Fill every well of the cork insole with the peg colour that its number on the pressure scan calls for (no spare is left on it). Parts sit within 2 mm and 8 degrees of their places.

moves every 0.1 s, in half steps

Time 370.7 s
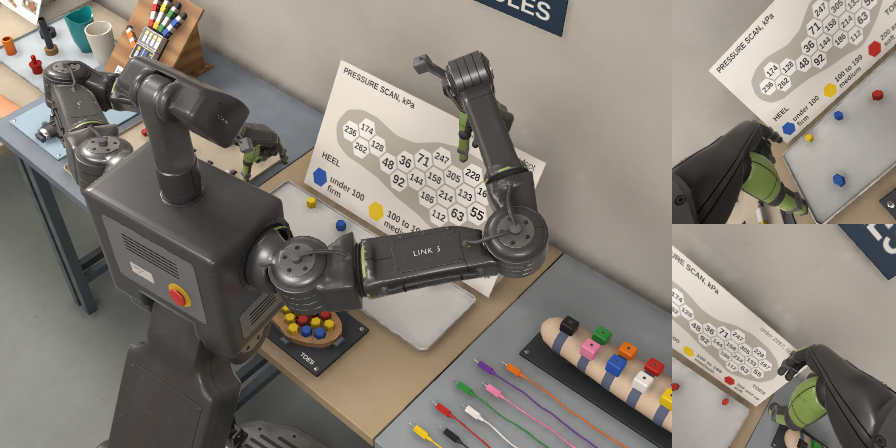C545 R552754549487598487562518576042t515519624i524575625m506575625r490540566l479539559e556727464 L449805592500600500420500440063t515506625i515401625m506456574r490460566l478461560e354748594

R476502604500504497500 L525508446500538500500
R476502604502504499500 L525508446499538498500
R474502605502506499500e466482601 L526508445499538498500e527500512
R476502604 L525508446500538500500
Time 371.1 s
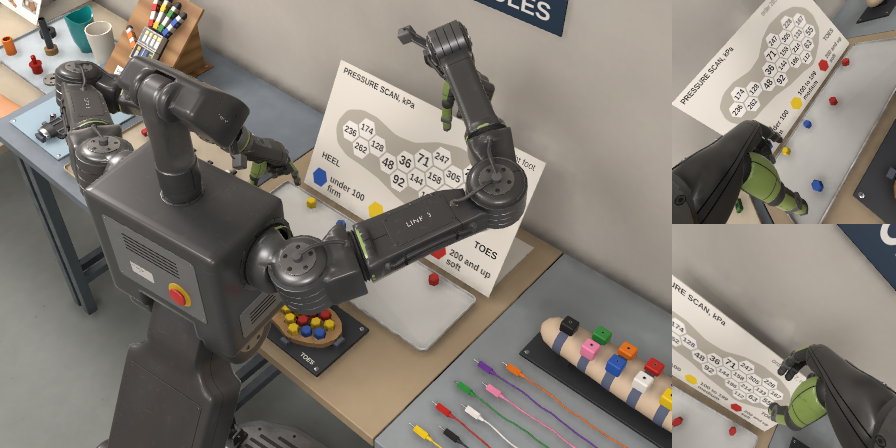C545 R547755570487598487564518575042t515519624i524575625m506575625r490540566l479539559e551723487 L454807582500600500408500462063t515506625i515401625m506456574r490460566l478461560e359750597

R477508603502504499500 L526508445500538500500
R478518597502504499500 L526508445499536498500
R480528583500504497500 L526506445499536498500
R485532566502504499500 L526508445500538500500
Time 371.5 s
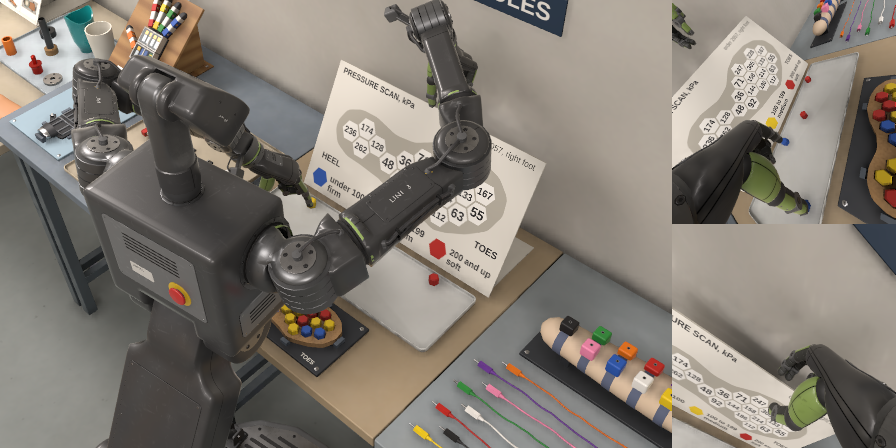C545 R542758592488598487567518572042t515519624i524575625m506575625r490540566l479539559e539723507 L460809570500600500401500489063t515506625i515401625m506456574r490460566l478461560e368751599

R491526544 L526508445500538500500
R495520526502502499500 L526510445499536498500
R497508510 L527514447499536498500e550498510
R498500501 L526518448500538500500e556500508
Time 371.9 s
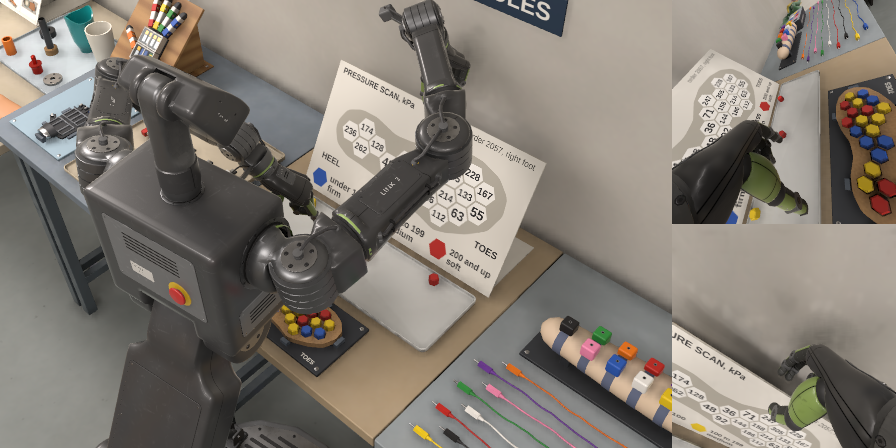C545 R540764602488598487568518571042t515519624i524575625m506575625r490540566l479539559e534725513 L466813558500600500402500521063t515506625i515401625m506456574r490460566l478461560e378752601

L525522451500538500500e556506505
L523528450500536500500e557510502
L521532454500536500500
L520532457499536498500
